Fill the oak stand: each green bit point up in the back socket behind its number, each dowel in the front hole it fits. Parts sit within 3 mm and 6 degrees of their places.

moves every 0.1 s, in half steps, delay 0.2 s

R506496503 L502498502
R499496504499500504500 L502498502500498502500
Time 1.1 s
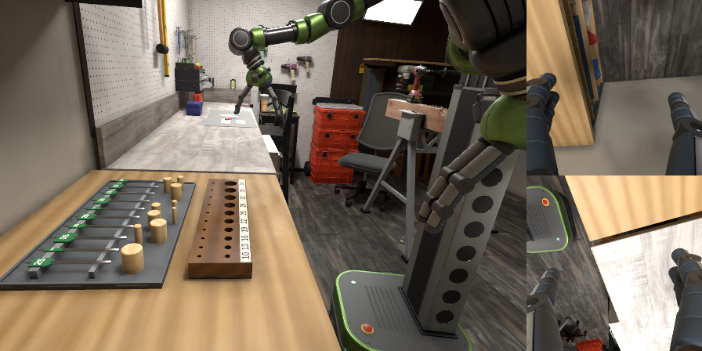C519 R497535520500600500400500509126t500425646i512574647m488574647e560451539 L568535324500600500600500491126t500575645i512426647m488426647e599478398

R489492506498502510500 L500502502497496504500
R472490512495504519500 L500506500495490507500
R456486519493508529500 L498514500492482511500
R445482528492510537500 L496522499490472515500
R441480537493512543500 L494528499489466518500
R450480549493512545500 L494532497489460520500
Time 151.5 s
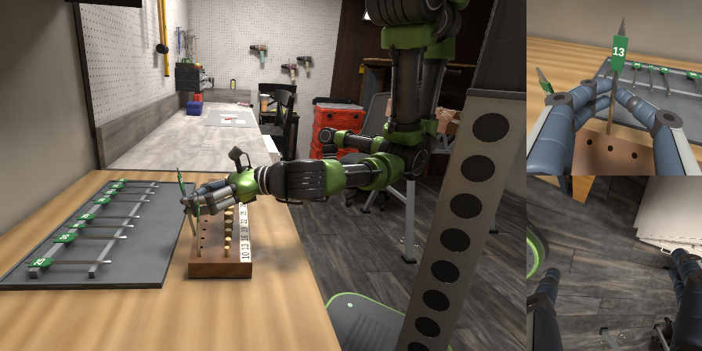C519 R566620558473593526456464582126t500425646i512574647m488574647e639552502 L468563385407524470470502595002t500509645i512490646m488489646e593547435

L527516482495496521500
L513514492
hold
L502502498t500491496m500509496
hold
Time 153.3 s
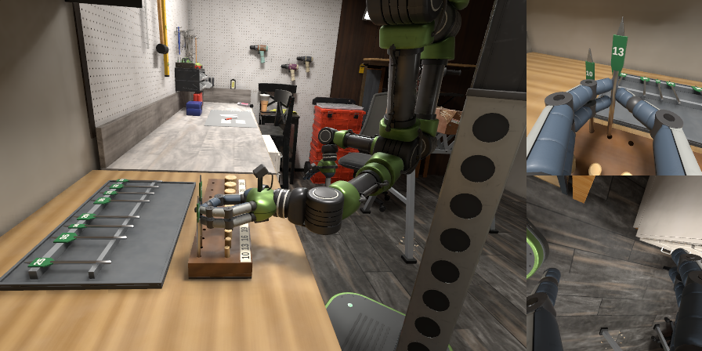C519 R566620558473593526456464582126t500425646i512574647m488574647e639552502 L475565380406505466466500594002t500509645i512490646m488490646e593546442

L500516500
L500512498
hold
hold
hold
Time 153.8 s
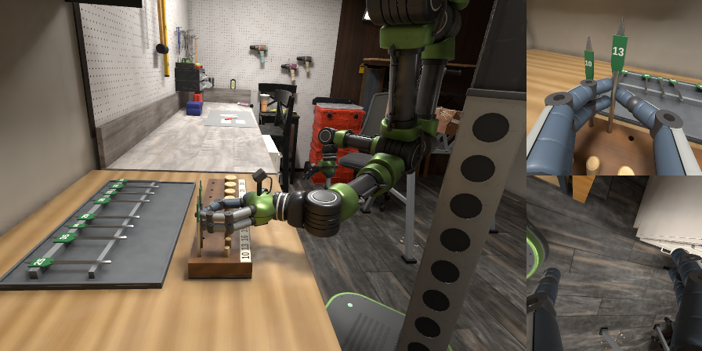C519 R566620558473593526456464582126t500425646i512574647m488574647e639552502 L475568380407506464464500593002t500509645i512490646m488490646e594546442

L502510498497500504500t500492497i500507497m500507497
L502518498497500506500t500495498i500506498m500506498
L500524498497500506500t500496499i500505498m500505498
L500520498t500496499i500504499m500504499
Lt500497499m500503499
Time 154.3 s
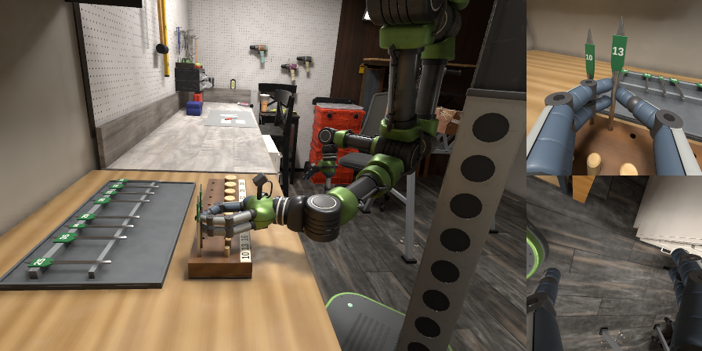C519 R566620558473593526456464582126t500425646i512574647m488574647e639552502 L475570380407504464464500593003t500510645i512490646m488490646e593546442

Li500503499
Lm500502499
Lt500497499
hold
Li500502499
Lt500499500i500501500m500501500
Lt500499500i500501500m500500501
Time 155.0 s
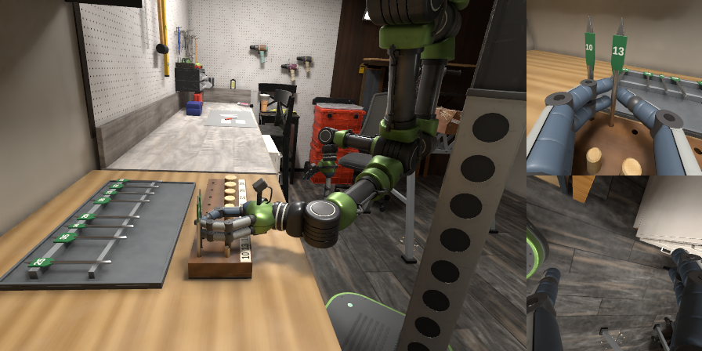C519 R566620558473593526456464582126t500425646i512574647m488574647e639552502 L475572380407503464464500593004t500511646i512490647m488490646e592546441

Lt500501500i500499500m500498500
Lt500503500i500497500m500497500
Lt500504499i500496499m500496499
Lt500504500m500497500
Lt500503500i500498500m500499500
